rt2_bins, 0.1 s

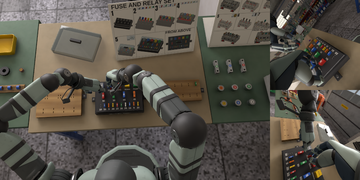R 457 24 1028, -31 16 -93, 80 58 -17, 1, tips 12 32 104, 20 45 105, 5 46 105, -9 36 47. L 459 107 958, -1 0 -100, -1 100 0, 16, tips 14 -19 91, 14 -60 92, 5 -36 62, -8 -34 55. Base. Camera 159 -68 1897, 31 -1 -95, -4 -100 -1

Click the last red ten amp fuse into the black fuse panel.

0 127 128 128 128 121 142 255 128 128 128 128 128 128 128 128 128 128 128 128 128 128 128 128 128 128 204 128 128 128 128 128 128 128 128 128 128 128 128 128 128 128
